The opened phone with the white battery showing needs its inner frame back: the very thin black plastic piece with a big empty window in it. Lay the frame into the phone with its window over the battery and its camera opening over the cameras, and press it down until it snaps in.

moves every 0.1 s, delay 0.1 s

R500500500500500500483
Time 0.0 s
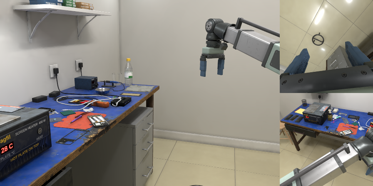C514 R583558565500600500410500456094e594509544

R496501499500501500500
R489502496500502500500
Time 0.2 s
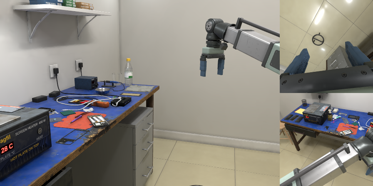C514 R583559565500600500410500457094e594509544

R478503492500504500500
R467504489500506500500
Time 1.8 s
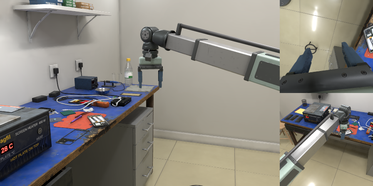C514 R503568539500600500400500498077e523516524

R446507482500508500500
R445507481500508500500
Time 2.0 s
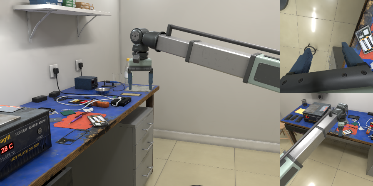C514 R492570535500600500400500503077e512517521

R446506482500508501500
R446506482500508501500
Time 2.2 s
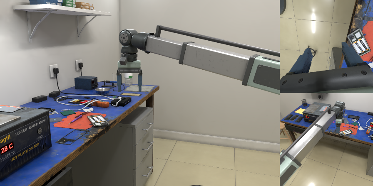C514 R481571531500600500400500509077e501518518

R446508482500508500500
R445510481500508500500
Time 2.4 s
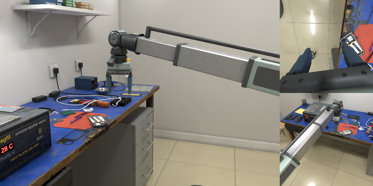C514 R470573528500600500401500515077e491520515

R447513482500508501500
R448516482500508501500
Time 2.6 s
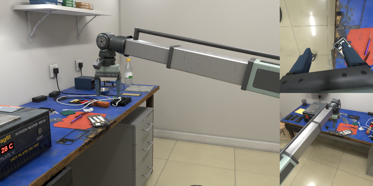C514 R458575524500600500402500521077e480522512

R451521484500508500500
R450526483499508500500
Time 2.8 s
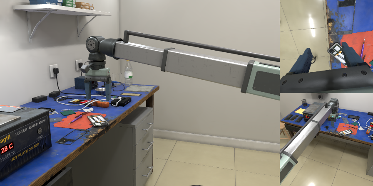C514 R448579521500600500404500526077e470525510

R456531486500506501500
R460538486500504501500
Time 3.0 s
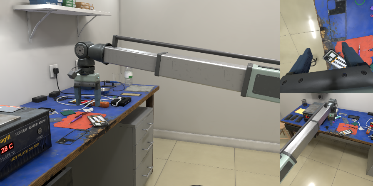C514 R438586518500600500405500531077e461531507

R469540489
R477539492
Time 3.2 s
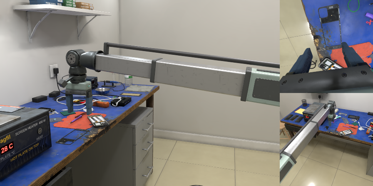C514 R431594515500600500405500533077e454538506

R485533495500500500500
R492524498
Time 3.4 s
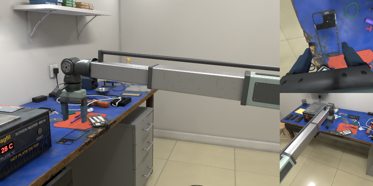C514 R428601514500600500405500533077e451545505

R497512499
hold
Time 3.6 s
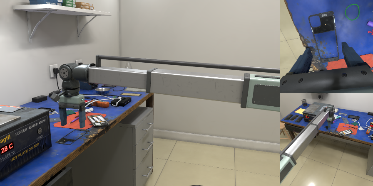C514 R427604514500600500406500533077e450547504

hold
R500500500
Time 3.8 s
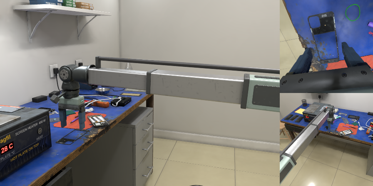C514 R427604514500600500405500533077e450548504

hold
R500503500
R500508499
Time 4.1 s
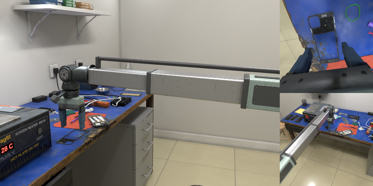C514 R427605514500600500405500533077e450548504

R500514498
R500516498
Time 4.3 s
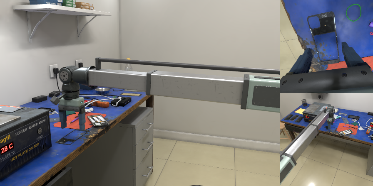C514 R427608514500600500405500533077e450551504

R500515499
R500512499
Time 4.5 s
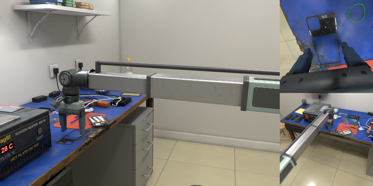C514 R427611513500600500405500533077e450553504

R500511499
R500508500
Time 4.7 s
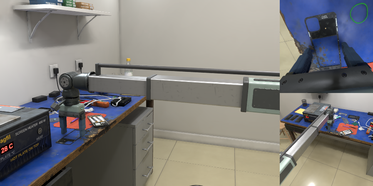C514 R427613513500600500405500533077e450555504

R500505500
hold
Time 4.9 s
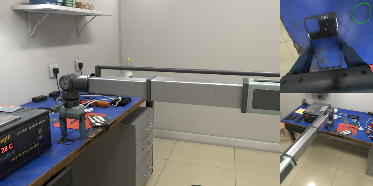C514 R427614513500600500405500533077e450556504

R500500500500500500497
R500500500500500500496
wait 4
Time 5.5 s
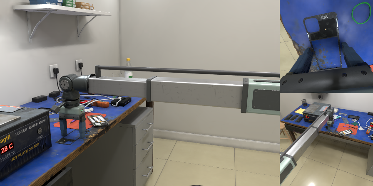C514 R427614513500600500405500533077e450557504

hold
R500500500500500500497
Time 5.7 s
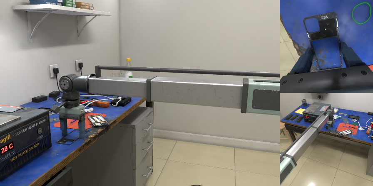C514 R427614513500600500405500533073e450557504

hold
R500500500500500500497
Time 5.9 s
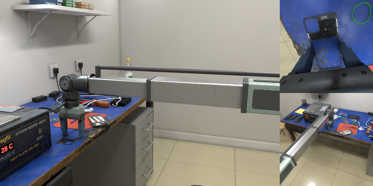C514 R427614513500600500405500533070e450557504

hold
hold
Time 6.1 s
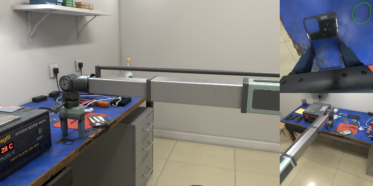C514 R427614513500600500405500533069e450557504

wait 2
R500496500
R500491502
R503483507500497500500
